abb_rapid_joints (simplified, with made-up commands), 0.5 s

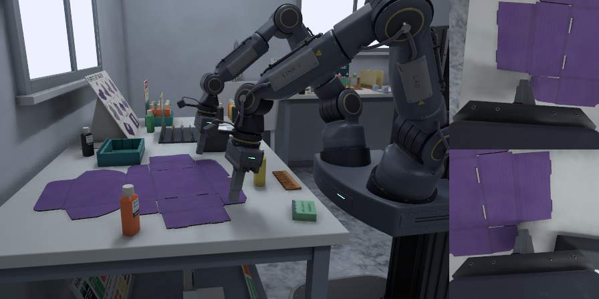R joints -12 34 -18 95 -13 40 1, 539 -234 31, 20 2 -98, 8 -100 0, 0. L joints 8 35 24 102 -51 50 50, 504 160 30, 20 2 -98, 9 -100 0, 0. Torso joints 395. Base. Camera 663 909 353, -17 -95 -27, -98 18 0
T_ROB_R: MoveAbsJ [-12.0,34.2,-17.7,94.7,-13.2,40.3,0.6], v10, fine, tool0;
T_ROB_R: g_MoveTo 0.0;
T_ROB_L: MoveAbsJ [7.8,35.0,24.3,102.3,-51.3,49.7,50.4], v10, fine, tool0;
T_ROB_L: g_MoveTo 0.0;
Set_torso [395.1];
Set_base [0.0,0.0,0.0];

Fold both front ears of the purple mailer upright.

T_ROB_R: MoveAbsJ [-11.1,36.1,-17.6,95.5,-13.1,37.4,0.5], v40, fine, tool0;
T_ROB_L: MoveAbsJ [7.5,36.5,22.6,103.5,-53.6,46.7,52.5], v40, fine, tool0;
Set_base [0.1,0.0,0.0];
